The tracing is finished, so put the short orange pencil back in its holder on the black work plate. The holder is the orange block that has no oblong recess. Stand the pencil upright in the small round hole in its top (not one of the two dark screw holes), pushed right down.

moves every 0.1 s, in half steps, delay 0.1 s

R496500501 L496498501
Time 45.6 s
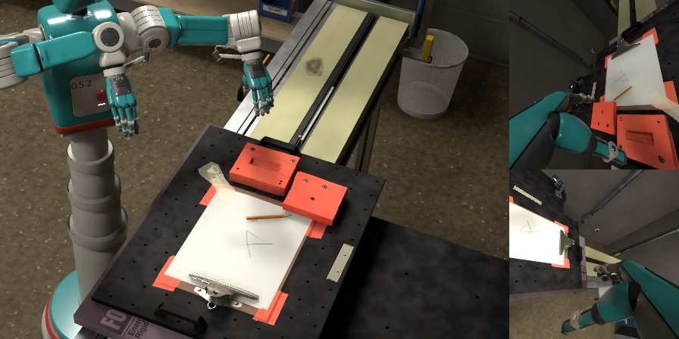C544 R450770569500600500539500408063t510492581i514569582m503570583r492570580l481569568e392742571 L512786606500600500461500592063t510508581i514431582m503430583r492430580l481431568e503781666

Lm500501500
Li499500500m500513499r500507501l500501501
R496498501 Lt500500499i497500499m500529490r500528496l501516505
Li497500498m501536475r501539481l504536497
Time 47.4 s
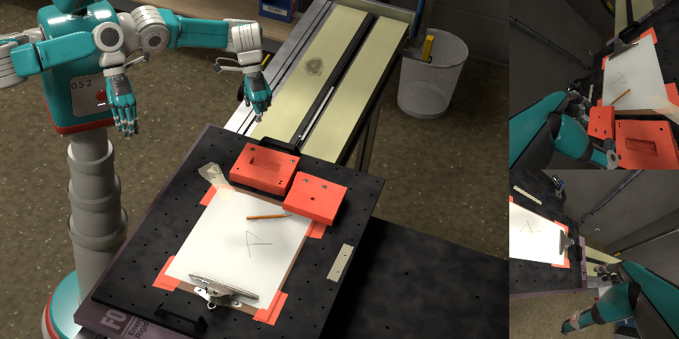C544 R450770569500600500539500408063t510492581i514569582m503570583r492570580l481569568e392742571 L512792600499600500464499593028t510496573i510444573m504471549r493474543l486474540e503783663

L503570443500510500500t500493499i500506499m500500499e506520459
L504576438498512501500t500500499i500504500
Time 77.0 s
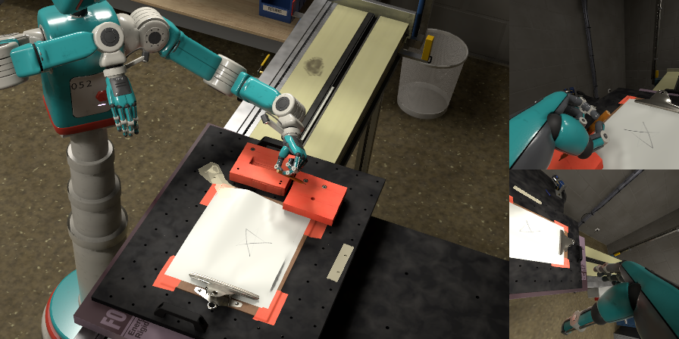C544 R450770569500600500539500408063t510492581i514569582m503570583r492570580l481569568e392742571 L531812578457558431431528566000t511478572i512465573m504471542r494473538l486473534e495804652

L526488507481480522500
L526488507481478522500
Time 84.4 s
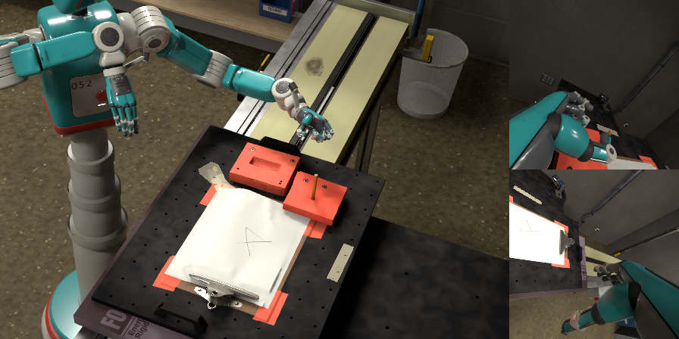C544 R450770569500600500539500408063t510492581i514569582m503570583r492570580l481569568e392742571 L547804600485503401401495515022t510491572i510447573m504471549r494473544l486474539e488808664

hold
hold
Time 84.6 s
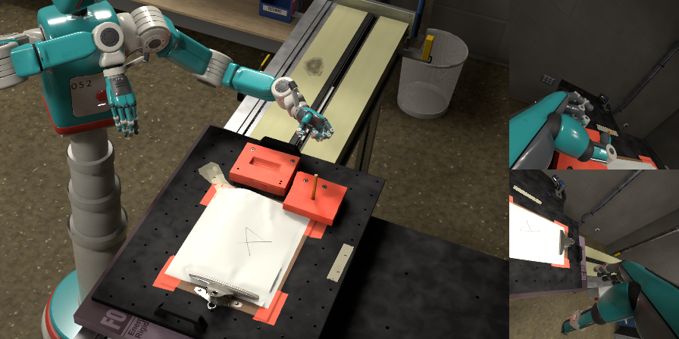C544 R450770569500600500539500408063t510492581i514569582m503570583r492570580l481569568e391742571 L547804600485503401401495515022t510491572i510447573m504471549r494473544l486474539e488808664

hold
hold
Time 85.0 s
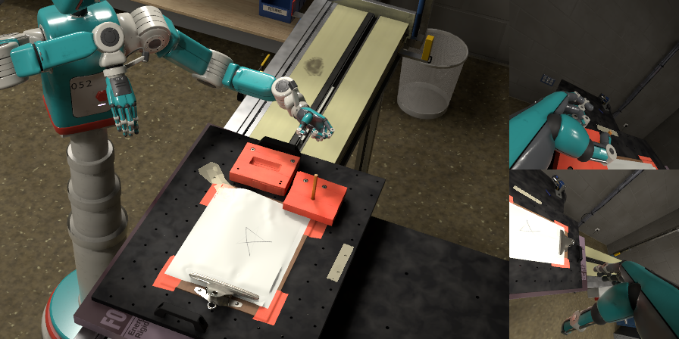C544 R450770569500600500539500408063t510492581i514569582m503570583r492570580l481569568e392742571 L547804600485503401401496515022t510491572i510447573m504471549r494473544l486474539e488808664

hold
hold
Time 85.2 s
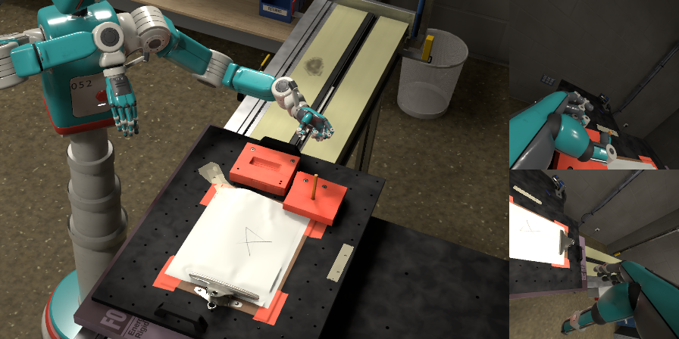C544 R450770569500600500539500408063t510492581i514569582m503570583r492570580l481569568e392742571 L547804600485503401401496515022t510491572i510447573m504471549r494473544l486474539e488808664

hold
hold
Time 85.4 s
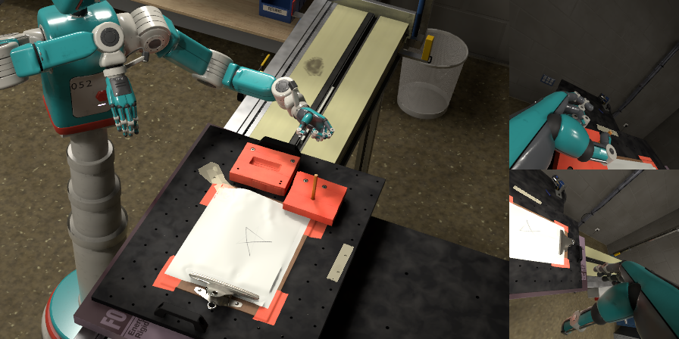C544 R450770569500600500539500408063t510492581i514569582m503570583r492570580l481569568e392742571 L547804600485503401401496515022t510491572i510447573m504471549r494473544l486474539e488808664

done
